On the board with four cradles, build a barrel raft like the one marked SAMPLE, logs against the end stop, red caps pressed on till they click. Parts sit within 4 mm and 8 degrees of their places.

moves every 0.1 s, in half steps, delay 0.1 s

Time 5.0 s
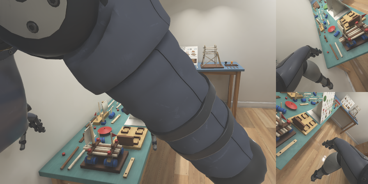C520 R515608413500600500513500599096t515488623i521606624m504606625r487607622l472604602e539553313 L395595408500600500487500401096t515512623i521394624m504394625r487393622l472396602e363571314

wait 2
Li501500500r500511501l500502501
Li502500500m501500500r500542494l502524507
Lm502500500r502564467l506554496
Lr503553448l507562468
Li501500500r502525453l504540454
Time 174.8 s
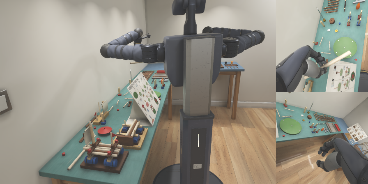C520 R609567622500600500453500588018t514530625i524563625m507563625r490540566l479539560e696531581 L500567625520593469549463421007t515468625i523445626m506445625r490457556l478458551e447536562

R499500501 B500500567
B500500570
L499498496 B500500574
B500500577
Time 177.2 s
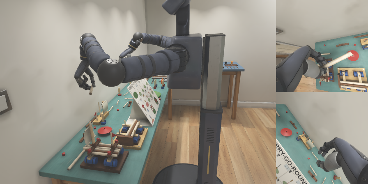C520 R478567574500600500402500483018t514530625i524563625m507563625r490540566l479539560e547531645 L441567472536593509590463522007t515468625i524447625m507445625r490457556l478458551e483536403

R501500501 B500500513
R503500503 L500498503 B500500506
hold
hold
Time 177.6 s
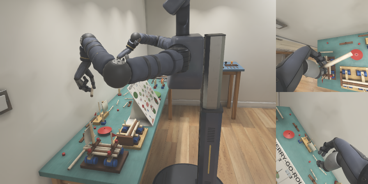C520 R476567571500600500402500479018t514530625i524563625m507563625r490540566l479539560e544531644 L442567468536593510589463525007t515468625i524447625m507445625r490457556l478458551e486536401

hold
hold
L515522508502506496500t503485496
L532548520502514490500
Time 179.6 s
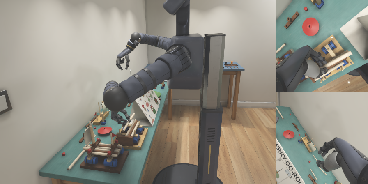C520 R476567571500600500402500479018t514530625i524563625m507563625r490540566l479539560e544531644 L481628490567572483570431481007t515468625i524446625m507445625r490457556l478458551e480563415

hold
hold
L500498500
hold
L501498499
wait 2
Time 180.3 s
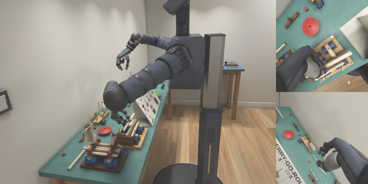C520 R476567571500600500402500479018t514530625i524563625m507563625r490540566l479539560e544532644 L481628490567573483570431481007t515468625i524446625m507445625r490457556l478458551e480563414

hold
L491508502500494500500
L486520502501488499500
L490532501
L497538500
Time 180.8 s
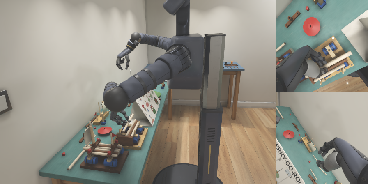C520 R476567572500600500402500479018t514530625i524563625m507563625r490540566l479539560e544532644 L479631491568572487570431484007t515468625i524446625m507445625r490457556l478458551e481565415

L503530497
L504516496t503489497i498506498m499504498
L503506497t501496499i499502499m500501499
L501502499t500501500i500499500m500499500
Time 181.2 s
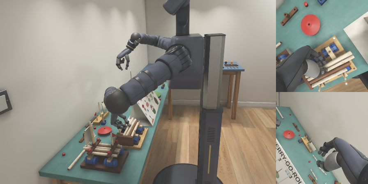C520 R476567571500600500402500479018t514530625i524563625m507563625r490540566l479539560e544532644 L480636490568572487570431484008t516468625i524446625m507445625r490457556l478458551e481567415

Lt500502500i500498500m500498500
Lt500503500i500497500m500497500
Lt500504500i500496500m500496500
Lt500502499i500493500m500494500r500502503l501502502
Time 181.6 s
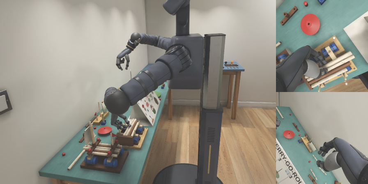C520 R476567571500600500402500479018t514530625i524563625m507563625r490540566l479539560e544532644 L480636490568572487571431484012t515470625i524444625m507443625r490457556l478458551e481567415

Lt500499499l501503503
Lr500502507l500501504
Lr500501504l500501503
Lt500499500
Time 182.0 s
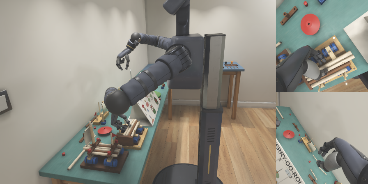C520 R476567571500600500402500479018t514530625i524563625m507563625r490540566l479539560e544532644 L480636490568572487571431484019t515471624i524437625m507437625r490459561l479460555e481567415

Lr500500502l500500502
Ll500500502
Lr500500502
Lr500500502l501500502
L499496501r500500502
L484482503l500500502
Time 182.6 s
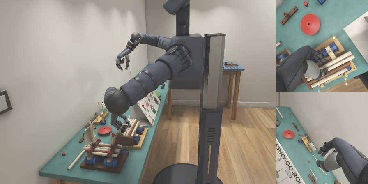C520 R476567571500600500402500479018t514530625i524563625m507563625r490540566l479539560e544532644 L480636490568572487571431484018t515470625i524437625m507437625r490459565l479461558e481567415

L471464504t500503500i500496500m500496500l500500501
L471454507501500501500t500512500i500487500m500488500e487474504
L477452510501500504500t500520500i499481500m500482500
L472462517501500510500t500525500i499476500m499479500
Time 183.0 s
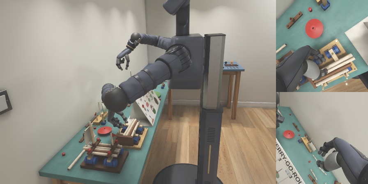C520 R476567571500600500402500479018t514530625i524563625m507563625r490540566l479539560e544532644 L474628491567573488571432484032t515477625i524429625m507430625r490459566l479461559e479562416

L463474525502502514500t500525500i500473500m499475500
L460486528503502516500t500523499i500476499m500474500
L457492530503502519500t500516498
L457496530505500520500
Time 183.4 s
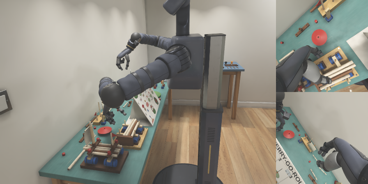C520 R476567571500600500402500479018t514530625i524563625m507563625r490540566l479539560e544532644 L466624497559580488578440482093t515507624i524397625m506399626r490459566l479461559e476561420

L458496528503500519500
L458498528503502519500
L457498530505502520500
L457498530506502519500
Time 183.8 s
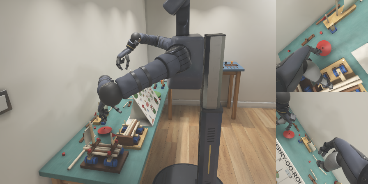C520 R476567571500600500402500479018t514530625i524563625m507563625r490540566l479539560e544532644 L457623503548587490585451480096t515512623i524394624m507394626r490459566l479461559e474561424

L456498529505502517500e491496519
L459500529503502519500e489494524
L459500529505500520500
L460502528503500519500
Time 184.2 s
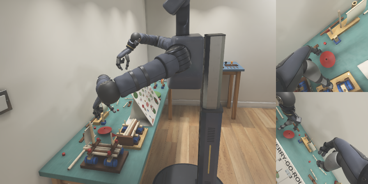C520 R476567571500600500402500479018t514530625i524563625m507563625r490540566l479539560e544531644 L446623510534594493591466477096t515512623i524394624m507394626r490459566l479461559e471561430

L460506528503500519500
L460516528505502517500
L462524526505502517500
L465528524503500516500
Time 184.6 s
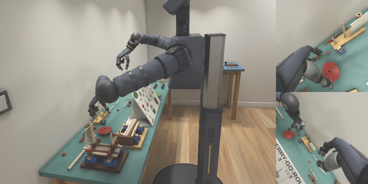C520 R476567571500600500402500479018t514530625i524563625m507563625r490540566l479539560e544531644 L436626517521598495594479475096t515512623i524394624m507394626r490459566l479461559e470563435

L465528524503500516500
L466530522503500516500
L469534523503502516500
L468534521503502516500e500516524
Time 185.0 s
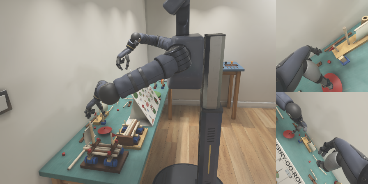C520 R476567571500600500402500479018t514530625i524563625m507563625r490540566l479539560e544531644 L428633522510600498596490475096t515512623i524394624m507394626r490459566l479461559e471568441

L469534523505500514500e502516526
L471532521504500513500
L477528516502500511500
L487516509
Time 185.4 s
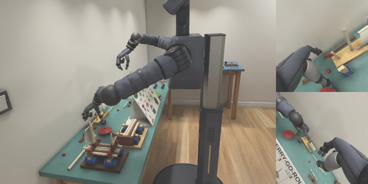C520 R476567571500600500402500479018t514530625i524563625m507563625r490540566l479539560e544531644 L421640527500600500596500474096t515512623i524394624m507394626r490459566l479461559e471571447

hold
L500498500501500501500
hold
hold
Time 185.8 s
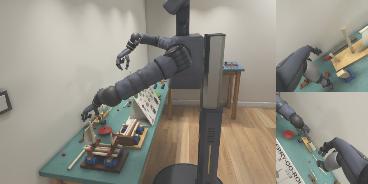C520 R476567571500600500402500479018t514530625i524563625m507563625r490540566l479539560e544531644 L420641527497600501596503474096t515512623i524394624m507394626r490459566l479461559e471572447

L500500500
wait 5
L498514504
L497530506
L498534504
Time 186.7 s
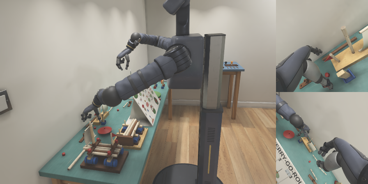C520 R476567571500600500402500479018t514530625i524563625m507563625r490540566l479539560e544531644 L419643528497600501596503474096t515512623i524394624m507394626r490459566l479461559e472574448

L499530501
L500522500
L501516499
L501510499
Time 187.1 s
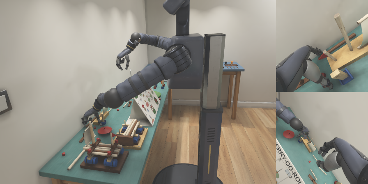C520 R476567571500600500402500479018t514530625i524563625m507563625r490540566l479539560e544531644 L419649528497600501596503474096t515512623i524394624m507394626r490459566l479461559e473576450

hold
hold
hold
Lt500495501i500504501m500502500
Lt500486501i500512501m500510499
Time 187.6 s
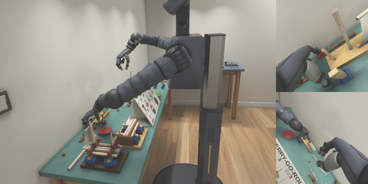C520 R476567571500600500402500479018t514530625i524563625m507563625r490540566l479539560e544531644 L419650528497600501596503474096t515511623i524395625m507394626r490459566l479461559e473577450

Lt500484501i500514501m500512500
Li500512500m500512500
Li500504500m500505500
Li500503500m500505500
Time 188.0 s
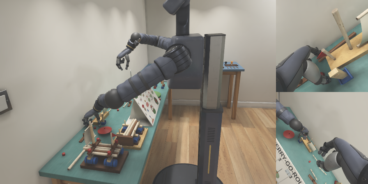C520 R476567571500600500402500479018t514530625i524563625m507563625r490540566l479539560e544531644 L419650528497600501596503474072t515496624i523410626m506407625r490459566l479461559e473577450

Li500501500m500504500
hold
hold
hold
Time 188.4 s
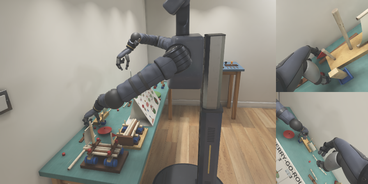C520 R476567571500600500402500479018t514530625i524563625m507563625r490540566l479539560e544531644 L419650528497600501596503474069t515495624i523411626m506411625r490459566l479461559e473577450

L499500501501498501500t500497500i500502500m500502500
L496500501t500496500i500501500
L496500501500498503500t500493500i500502500m500503500r500500498l500500498
L496498501i500504500m500505500r500500501l500500501
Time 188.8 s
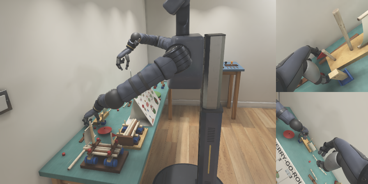C520 R476567571500600500402500479018t514530625i524563625m507563625r490540566l479539560e544531644 L418650529496600501597504475064t515492624i523412626m506413625r490459565l479461559e473577450

L496500501500498503500m500505500l500500501
L494500503t500496500i500504500m500505500
L496500501501498501500i500504500m500504500
L496500501501498501500t500496500i500504500m500505500
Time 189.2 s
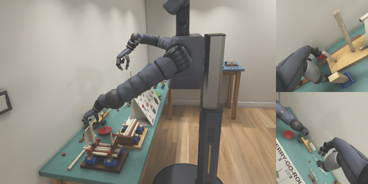C520 R476567571500600500402500479018t514530625i524563625m507563625r490540566l479539560e544531644 L417650529495600501597506476053t515487624i523417626m506419625r490459566l478461560e473577451

L496500501500498503500t500497500i500505500m500504500
L496500501500498503500t500496500i500505500m500505500
L496500501500498503500t500496500i500505500m500504500
Lt500498500i500501500m500502500r500500499
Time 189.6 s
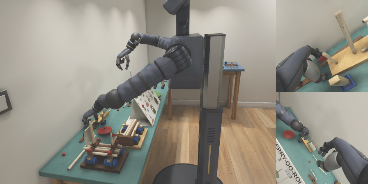C520 R476567571500600500402500479018t514530625i524563625m507563625r490540566l479539560e544531644 L416650529493600501597508478044t515483624i523423626m506424625r490459567l478461560e474578452

L496500501501498501500t500495499i500503499m500503499r500500497l501500498
L496500501503498503500t500496500i500505500m500505500r500501500l501500500
L496500501501498504500e497496503
L497500500t500497500i500504500m500504500r500500501l500500501
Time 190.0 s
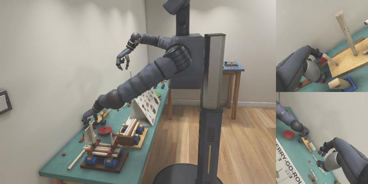C520 R476567571500600500402500479018t514530625i524563625m507563625r490540566l479539560e544531644 L415650529491600502597510479035t516478624i523428625m506429625r490460566l479461559e473578453

L496500501500498503500t499497500i500505500m500504500
L496500501t499497500i500505500m500505500
L496500501501498501500t500497500i500505500
L496498501t500497500
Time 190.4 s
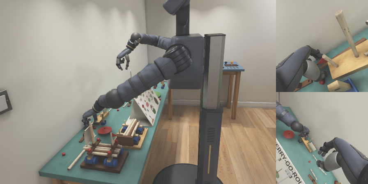C520 R476567571500600500402500479018t514530625i524563625m507563625r490540566l479539560e544531644 L414650530489599502597511481026t515475624i523433625m506434625r490460566l479461560e473578453

L497500500t500496500
Lt500499500i500501500m500502500
Lt500496499i500503499m500503499r500500498l500500498
Lt500496500i500505500m500504500r499500500l500500499
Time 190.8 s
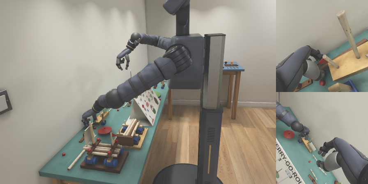C520 R476567571500600500402500479018t514530625i524563625m507563625r490540566l479539560e544531644 L414650530489599502598511481021t515472624i523435625m506436625r490460566l479461559e473578454

Lm500505500r500500501l501500500
Ll500500501
Lt500497500i500503500m500503500
Lt500497500m500502500
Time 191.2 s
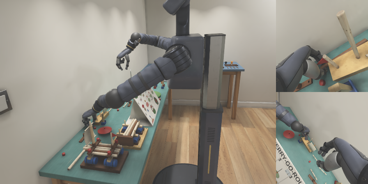C520 R476567571500600500402500479018t514530625i524563625m507563625r490540566l479539560e544531644 L414650530489599503598511481013t515468624i523440625m506441625r490460566l479461560e473578454

Lt500496500
Lt500498500r500500499
Lt500496499i500502499m500503499r500500497l500500498
Ll501500497
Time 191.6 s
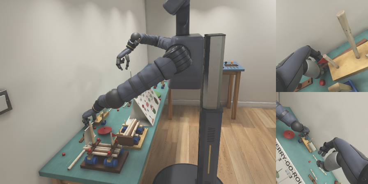C520 R476567571500600500402500479018t514530625i524563625m507563625r490540566l479539560e544531644 L414650530489599503598511481009t515466624i523442625m506442625r490460565l478461559e473578454

Lt500495498i500503499m500504498r500500497
Lr500500497l501499497
Lm500503499
L500500497r500500497l500500498
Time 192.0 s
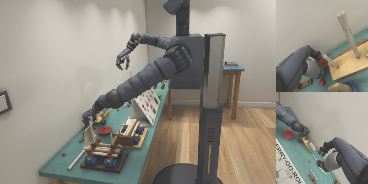C520 R476567571500600500402500479018t514530625i524563625m507563625r490540566l479539560e544532644 L414650530489599503598511481008t515466624i524443625m506443625r490460562l479460556e473578454

L497500484r500499498l500499498
L493500468
L492502459
L492502459
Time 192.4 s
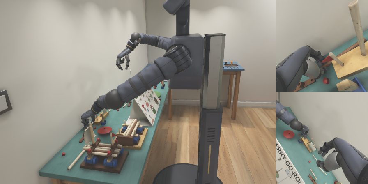C520 R476567572500600500402500479018t514530625i524563625m507563625r490540566l479539560e544532644 L412650524489599503597511481006t515465623i524443625m507443625r491459560l479459554e474577449

L492502461
L493502466499500501500t500498500
L495502480t500499500i500501500m500501500
L499502493t500501500i500499500m500499500
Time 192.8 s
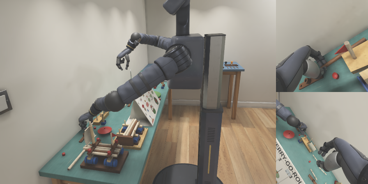C520 R476567571500600500402500479018t514530625i524563625m507563625r490540566l479539560e544532644 L411650517488599502597512481007t515465624i524443625m507443625r491459560l479459554e474577443

Lt500502500i500497500m500497500
Lt500504500i500496500m500496500
Lt500503500
Li500498500m500497500
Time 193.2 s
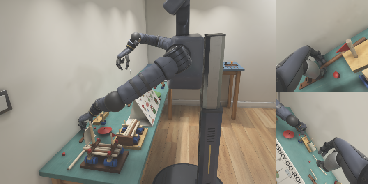C520 R476567571500600500402500479018t514530625i524563625m507563625r490540566l479539560e544532644 L411651517488599502597512481014t515468624i524439625m507440625r491459560l479459554e474577443

Li500498500m500497500r500500502l500501502
L500498506m500497500r500502503
L504498526t500501500i500498500r500502503e495498521
L509498546t500501501r500501503l500500502e494500538
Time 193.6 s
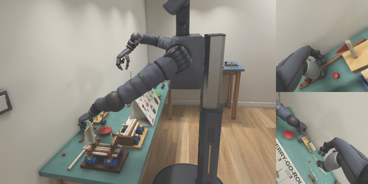C520 R476567571500600500402500479018t514530625i524563625m507563625r490540566l479539560e544532644 L411651519488599502597512481017t515469624i524437625m507437625r491461562l479460556e474577445

L511498554l500500502e496504544
L510498550t500501501
L506498530r499500502l500500502
Li500500501
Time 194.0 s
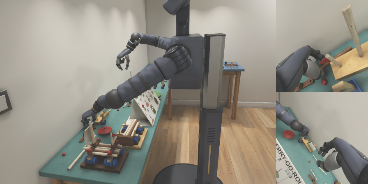C520 R476567572500600500402500479018t514530625i524563625m507563625r490540566l479539560e544532644 L413650529488599502597512481019t515470625i524437625m507436625r490460564l478460558e473578453

hold
Lr500499501l500501501
hold
Lt500494500i500506500m500505500l501501501
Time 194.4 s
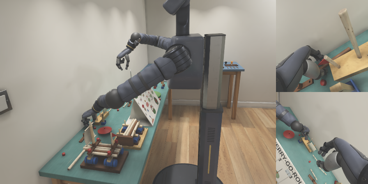C520 R476567571500600500402500479018t514530625i524563625m507563625r490540566l479539560e544532644 L413650529488599502597512481019t515470625i524436626m507436625r490460566l478461559e473578453

hold
Lm500505500
Lt500496499i499503499r500500499
L500502500t500498499i500501499r500500499
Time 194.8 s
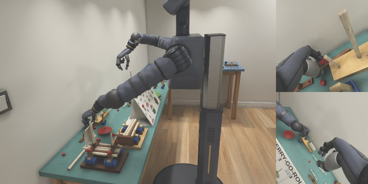C520 R476567571500600500402500479018t514530625i524563625m507563625r490540566l479539560e544532644 L413650529488599502597512481009t515465625i524441626m507441625r490460566l479461560e473578453

Li500501499r500500499
Lr500500501
Li500502500
L499500496i500501500m500501500r500500501
L495500480t500494499i499503499m499503499r500500498l500499498
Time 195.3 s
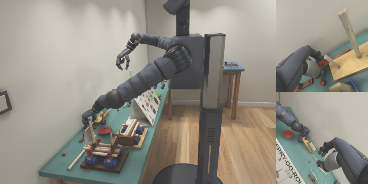C520 R476567571500600500402500479018t514530625i524563625m507563625r490540566l479539560e544532644 L413650529488599502597512481008t515465624i524441626m507442625r490460567l479461560e473578453

L493502466500502500500r500500497l500500497
L494502460
L494502460501504499500t500496499m500502499r500500497l500500497
L494502460t500498499i500502499
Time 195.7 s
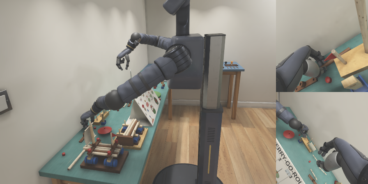C520 R476567571500600500402500479018t514530625i524563625m507563625r490540566l479539560e544532644 L412650522488599502597512480007t515464624i524442625m506442625r490460564l479461557e474577446

L495502467500502500500i500501500m500501500l500500499e500490473
L497502481t500499500m499500500r500500501l500500501
Lt500501500i500499500m500499500r500500502
Lt500502500i500498500m500497500
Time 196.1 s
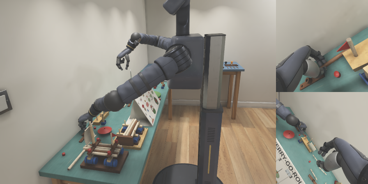C520 R476567571500600500402500479018t514530625i524563625m507563625r490540566l479539560e544532644 L411650516488599503597512478008t515465624i524441626m506442625r490460563l478461556e474576442

Lt500504500i500496500m500496500
Lt500504500i500495500m500495500
hold
Lt500503500i500499500
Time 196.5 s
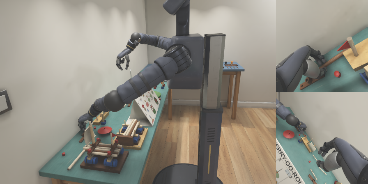C520 R476567571500600500402500479018t514530625i524563625m507563625r490540566l479539560e544532644 L411651516488599503597512478015t515468624i524437625m506437625r490460564l478461557e474576442

L500498503499500499500t500503500
L501498513499498493500
L502500520498498489500l500500501
L500500521498498489500r500500501l500500502
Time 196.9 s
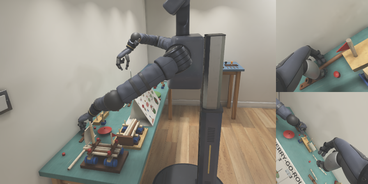C520 R476567571500600500402500479018t514530625i524563625m507563625r490540566l479539560e544531644 L411651518492600502597508479019t515471624i524437625m506436625r490460564l478461557e473575445

L502500517498498489500t500499500r500500502
L502500509
Ll501500501
hold
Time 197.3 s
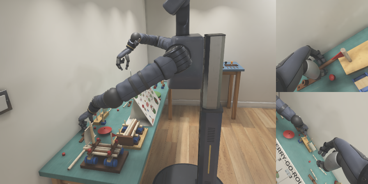C520 R476567572500600500402500479018t514530625i524563625m507563625r490540566l479539560e544531644 L412651521498600500598502480019t515470624i524437625m506436625r490460566l478461559e472575448

Li500499500
hold
L500502500
L500504500499500499500t500495500i500505500m501505500
L500504500499500496500
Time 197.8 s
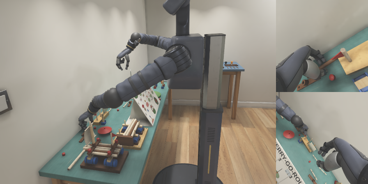C520 R476567571500600500402500479018t514530625i524563625m507563625r490540566l479539560e544531644 L412651521498600500598502480019t515470624i524436625m506436625r490460566l479461559e472575449

Li500505500m500505500
L499502501t500495500i500506500m500505500
Lt501500500i500501500m500505500
Lt501497499i500501499m500501499
